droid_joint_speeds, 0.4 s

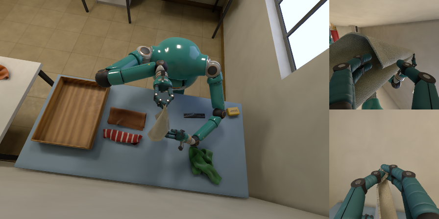R joints 120 60 -50 139 21 -100 169, 483 -62 523, 96 18 20, 18 -98 1, 0, tips 0 -4 145, 12 0 144, -12 6 148. L joints 65 38 -38 83 4 54 -113, 539 -7 279, -2 -80 60, 0 60 80, 56, tips 0 37 145, 12 -36 147, -12 -36 147. Torso joints 413. Base. Camera 756 -87 1117, -38 5 -92, -12 99 10

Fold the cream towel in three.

[0.00, 0.00, 0.00, 0.00, 0.00, 0.00, 0.00, 1.00, 0.000, 0.000, 0.000, 0.000, 0.000, 0.000, 0.000, 0.000, 0.000, 0.02, -0.01, 0.01, 0.02, 0.00, -0.04, 0.01, 0.64, 0.000, -0.013, 0.000, 0.000, 0.014, -0.002, 0.000, 0.014, -0.002, 0.000, 0.000, 0.000, 0.000]
